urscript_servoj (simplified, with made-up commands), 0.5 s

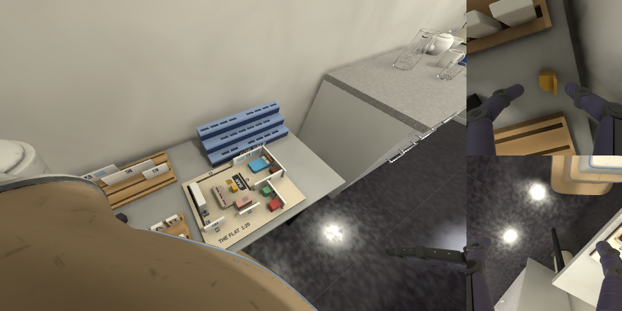R joints 127 49 -118 137 -74 17 84, 281 -301 280, 0 0 -100, 0 100 0, 126, tips 0 -74 146, 0 74 147. L joints 74 127 -142 92 -30 9 7, -130 604 61, -8 -7 -99, -68 73 0, 50, tips 0 33 146, 0 -33 146. Torso joints 561. Base. Head 29 52. Camera 81 37 664, 54 30 -79, 48 -88 0
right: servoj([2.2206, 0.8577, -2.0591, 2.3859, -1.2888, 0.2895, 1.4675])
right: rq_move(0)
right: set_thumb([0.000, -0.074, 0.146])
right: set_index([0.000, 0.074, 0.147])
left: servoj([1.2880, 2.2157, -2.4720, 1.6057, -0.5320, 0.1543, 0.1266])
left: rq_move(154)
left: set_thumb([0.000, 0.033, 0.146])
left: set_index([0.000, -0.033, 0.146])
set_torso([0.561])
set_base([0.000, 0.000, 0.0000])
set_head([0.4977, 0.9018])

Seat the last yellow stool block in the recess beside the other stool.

right: servoj([2.2295, 0.8584, -2.0556, 2.3863, -1.2922, 0.3003, 1.4676])
left: servoj([1.4440, 2.2273, -2.5503, 1.5075, -0.5873, 0.1442, 0.0553])
left: rq_move(185)
left: set_thumb([0.000, 0.026, 0.146])
left: set_index([0.000, -0.024, 0.146])
set_torso([0.558])
set_base([0.000, 0.000, 0.0004])
set_head([0.4953, 0.9025])
